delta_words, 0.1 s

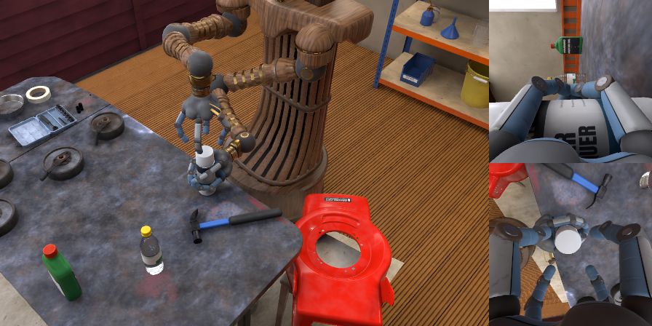R -141 1084 1200, -2 99 -14, -99 0 11, 99, tips 0 -59 179, 59 0 179, 0 59 179, -59 0 179. L -187 1246 1147, -69 3 -72, -49 71 50, 2, tips 0 10 170, 9 0 170, 0 -12 169, -10 0 169. Camera 2064, 0 71 71, 100 0 0

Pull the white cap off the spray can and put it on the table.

R right 1 down 20 away 1 tipaway 0 close 8t500505500i495500500m500495500r505500500 L away 1 tipaway 0 close 2t500480484i475505481m503516490r525504482
